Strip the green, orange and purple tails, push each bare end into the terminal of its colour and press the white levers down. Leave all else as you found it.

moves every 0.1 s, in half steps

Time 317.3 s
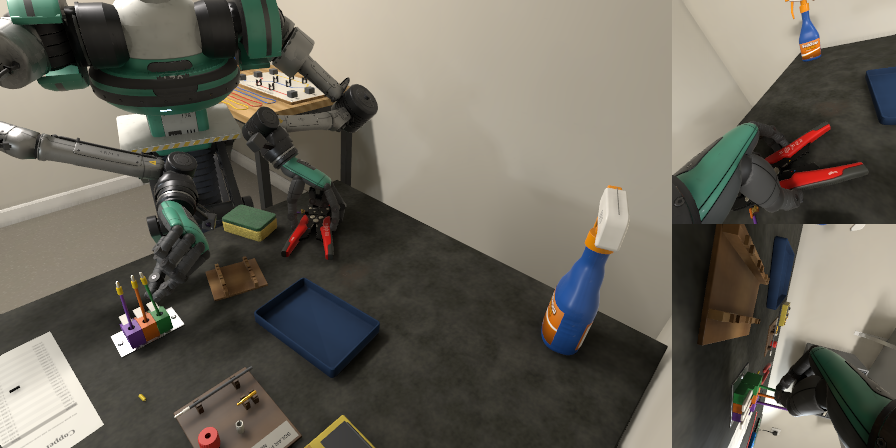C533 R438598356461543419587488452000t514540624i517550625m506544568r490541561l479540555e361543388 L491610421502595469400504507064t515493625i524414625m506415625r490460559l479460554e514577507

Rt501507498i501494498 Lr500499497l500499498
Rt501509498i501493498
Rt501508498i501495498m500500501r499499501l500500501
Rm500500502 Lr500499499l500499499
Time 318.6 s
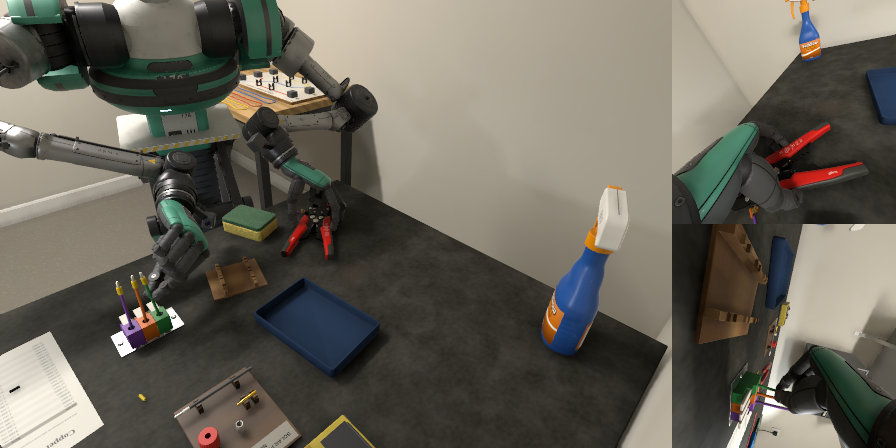C533 R438597356461544419587488452000t514540625i517550625m506544569r490541561l479540556e360543388 L491610421502595469400504507064t515493625i524414625m506415625r489457556l478458551e514577507

R508494515500500500500t501500499i500502500m500500502r500500502l500500501 L511496491
R512492525504496500500t501491499i499511500m500500504r500500504l501499503 L528496479
R515490529508490501500t501488500i498513500m500500505r500500504l501498503 L545498470
R517486534514482501500m500500503l500499503 L560498460
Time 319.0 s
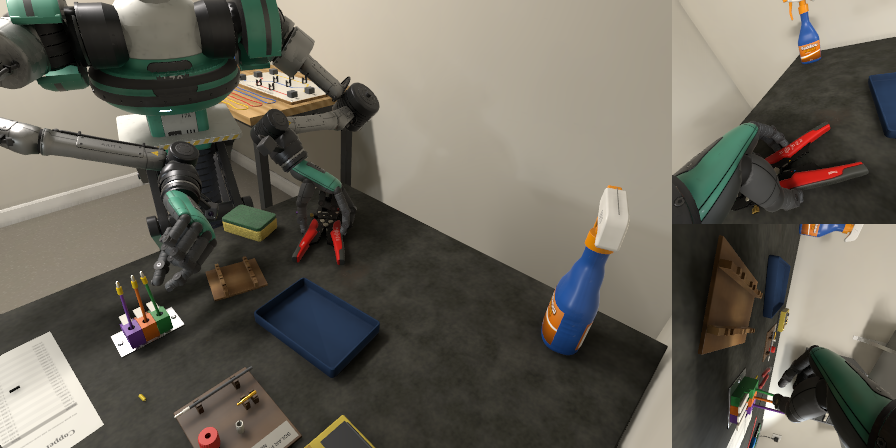C533 R441595361464546419589490455006t515532624i515561625m506544574r490540565l479539559e361542388 L497610417502595469400504507063t515492625i524414625m506414625r489457556l478458551e514576506

R518482536520476502500 L564498458
R516486537524472502500i500502500r500500501e470472497 L566498455
R513492531526472501500 L566498455
R511500527528470503500 L566498453e510486479
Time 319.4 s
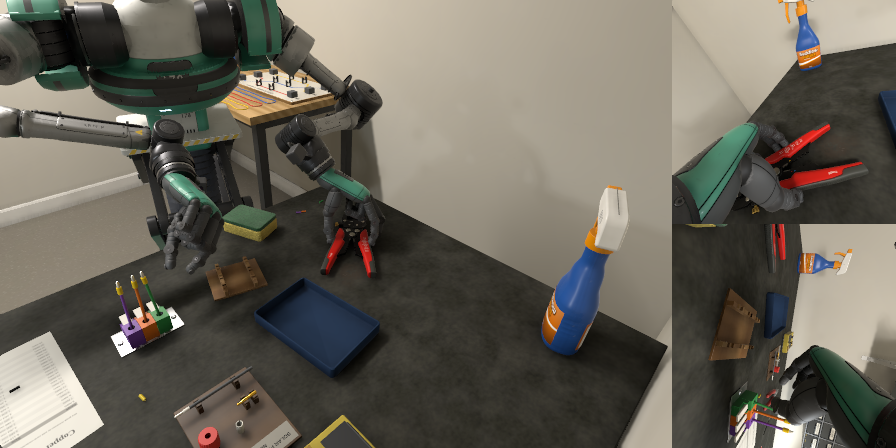C533 R444594368477558421595497470010t515529625i515564625m506544574r490540566l478539560e355538388 L510610409502595469400504507063t515492625i524414625m506414625r489457556l478458551e516574504

R508502525528470503500 L566498455e508486477
R508504523526470501500 L564498454
R508504521526470501500 L562498452500502500500
R508506521526470501500 L559498448
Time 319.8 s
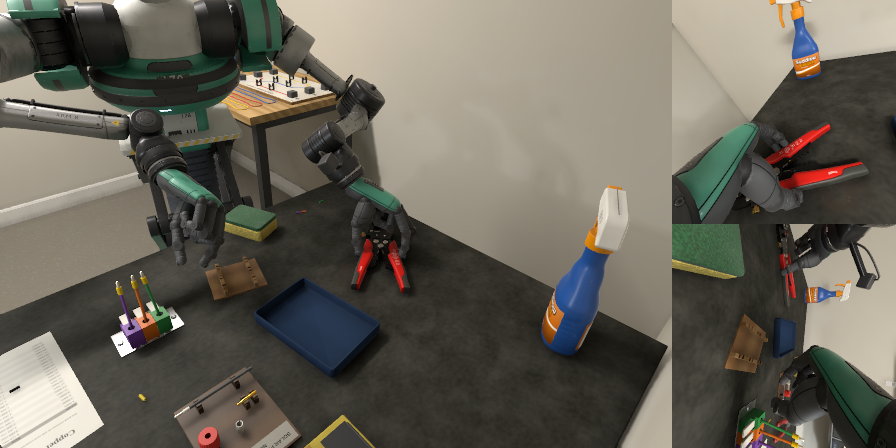C533 R446595373492571430600503491010t515529625i515564625m506544574r490540566l478539560e348534388 L523610399501595469400504508063t515492625i524414625m506414625r489457556l478458551e517572499

R508504519526470501500 L557498446500504498500
R508506519528470501500 L557498444500504498500
R508506519528470503500 L555498442500504500500
R508506519526470503500 L553498441500504500500e493486452
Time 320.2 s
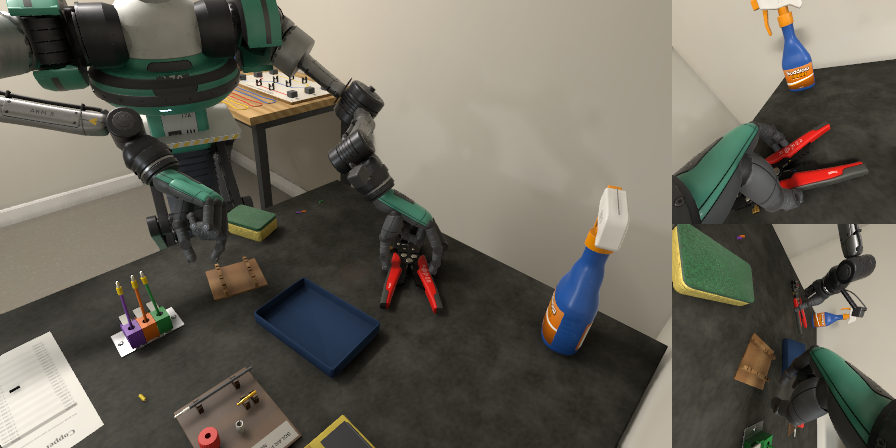C533 R449597379505584447599505516010t515529625i515564625m506544574r490540566l478539560e343531389 L536610386500595470401504511063t515492625i524414625m506414625r489457556l478458551e516571491

R508506519526470501500 L553498441498504500500
R508506519526472501500 L553498443498504498500
R508504517524474502500 L551498441500506500500
R507504513520480502500e516480498 L546500437500510500500
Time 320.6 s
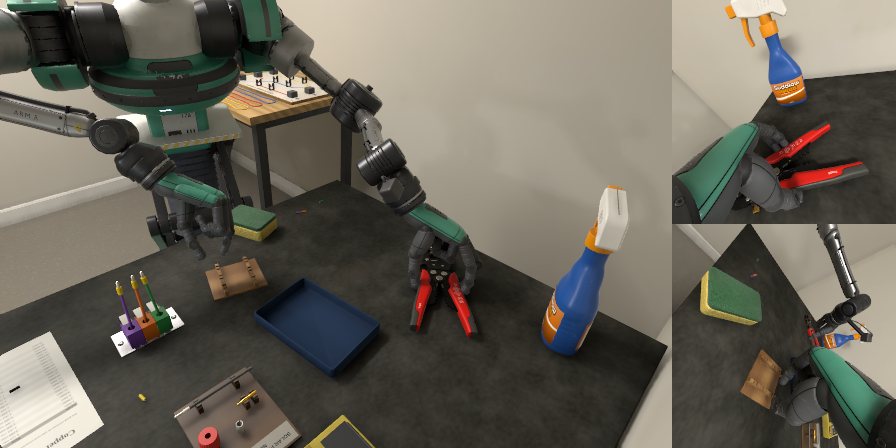C533 R451598383512592463594501535010t515529625i515564625m506544574r490540566l478539560e343526389 L547610374499595470401504515063t515492625i524414625m506414625r489457556l478458551e513568480

R505504510514486501500 L540500436500516500500
R503500506508492501500 L524498439500524498500
L509500443500530498500
L495500446498534500500
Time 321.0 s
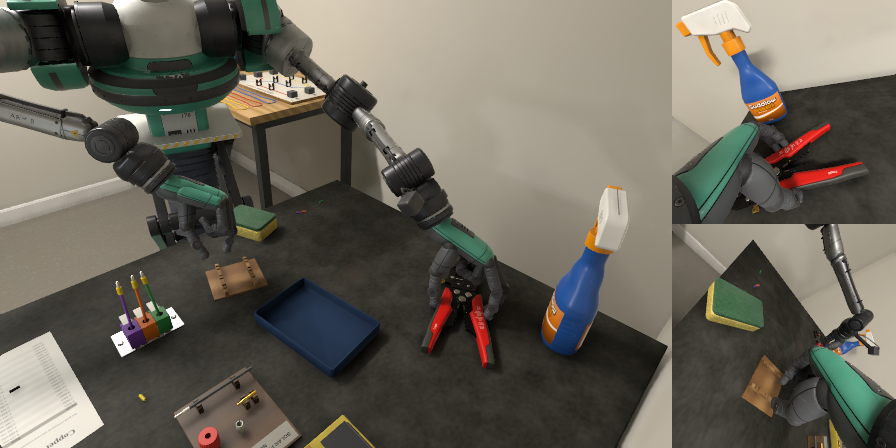C533 R452599384513594469592500540010t515529625i515564625m506544574r490540566l478539560e345525388 L551610362494595470405504532063t515492625i524414625m506414625r489457556l478458551e509563469

L487500451498536500500
L482500456500538500500
L480500458500538500500
L482500458500536500500
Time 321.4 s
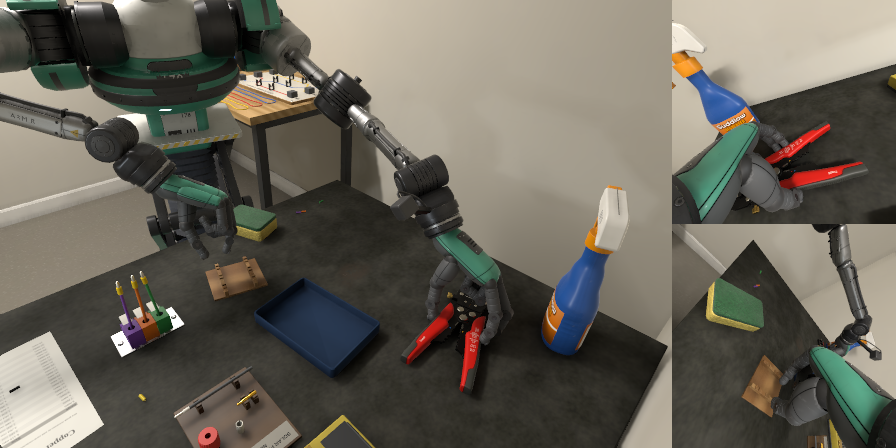C533 R451599384513594469592500540010t515529625i515564625m506544574r490540566l478539560e345525388 L547610353486595472417504556063t515492625i524414625m506414625r489457556l478458551e505559461

L484500459500534500500
R500500500 L485500467500528502500e454444436
L488500481500520500500e452440442
L495498492e466460463
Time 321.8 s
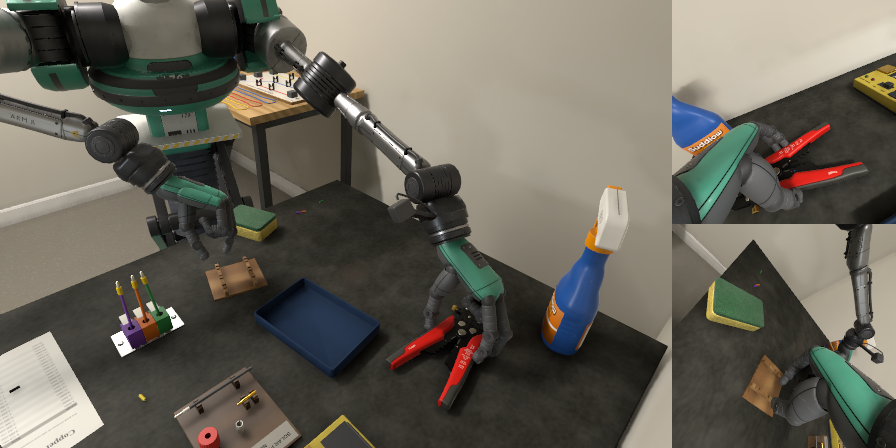C533 R451599384513594469592500540010t515529625i515564625m506544574r490540566l478539560e345525388 L544610347482595475428505569063t515492625i524414625m506414625r489457556l478458551e496549449

Le485482485
hold
hold
hold
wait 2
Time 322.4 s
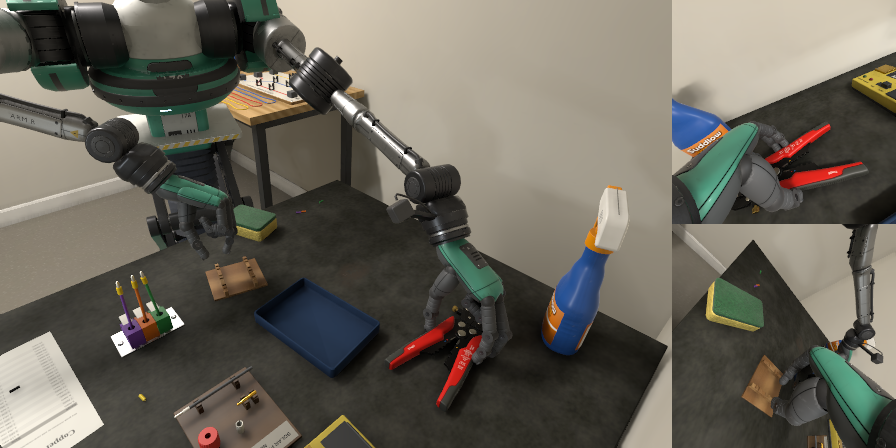C533 R451599384513594469592500540010t515529625i515564625m506544574r490540566l478539560e345525388 L544610347482595475428505569063t515492625i524414625m506414625r489457556l478458551e494546447

R498516498500498500500 L500502502t500486499i500507500m500508499e507508507
R496530496 Lt500495500i500502500m500503500e513516513
R496536498500496500500 Lt500501500i500499500m500499500
R498528498 L500502502t500501500i500499500m500499500
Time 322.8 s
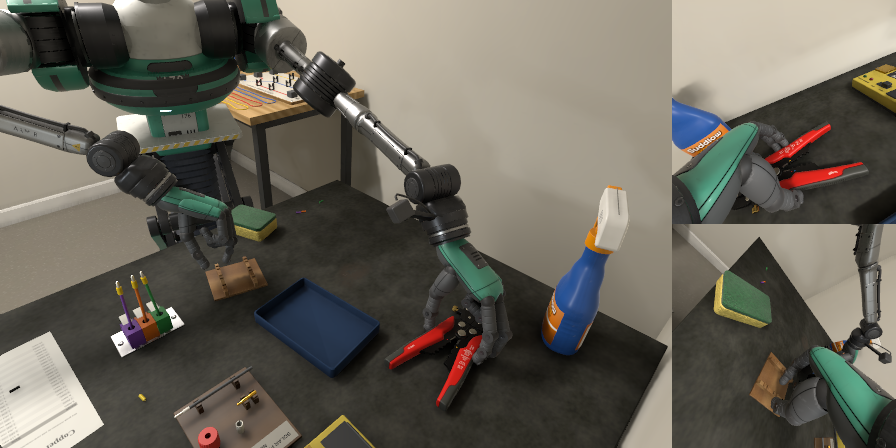C533 R451604384514594469591500541010t515529625i515564625m506544574r490540566l478539560e345527388 L544610347482595475428505569065t515493625i524413625m506413626r489457556l478458551e496548449

R498524498 Lt500502500i500498500m500498500
R500520500 L498498502t500502500i500498500m500498500
R500520500 L498482502t500506500i499494500m500494500r500501501l500501501
R500518500t500504500i500497500 L496460504t500508500i499491500m500492500r501503503l500500503
